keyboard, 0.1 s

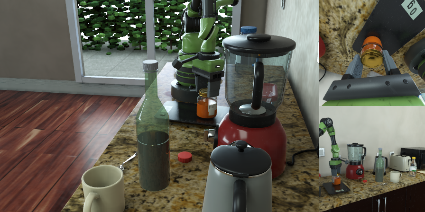R 139 375 1009, 0 100 -2, -47 2 88, 53. Camera 1316, -1 39 92, 100 3 0

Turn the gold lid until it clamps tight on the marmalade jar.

> f3 w1 x10
